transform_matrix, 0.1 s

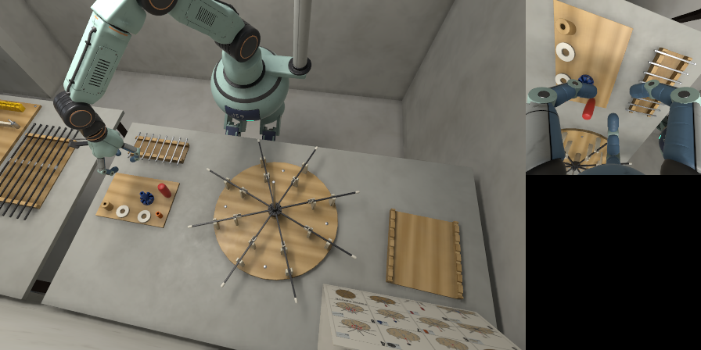R 413 -292 141, 0 0 -100, -97 24 0, 51, tips 0 -33 134, 29 17 134, -29 16 134. Base. Camera 794 286 929, -46 -14 -88, -19 98 -5
matrix: -0.236 -0.972 -0.003 0.413 -0.972 0.236 0.001 -0.292 0.000 0.003 -1.000 0.141; gripper: 0.051; thumb: 0.000 -0.033 0.134; index: 0.029 0.017 0.134; middle: -0.029 0.016 0.134
base: 0.000 0.000 0.000

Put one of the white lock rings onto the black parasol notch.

matrix: 0.084 -0.996 -0.003 0.424 -0.996 -0.084 0.000 -0.293 0.000 0.003 -1.000 0.134; index: 0.029 0.017 0.133; middle: -0.029 0.017 0.134
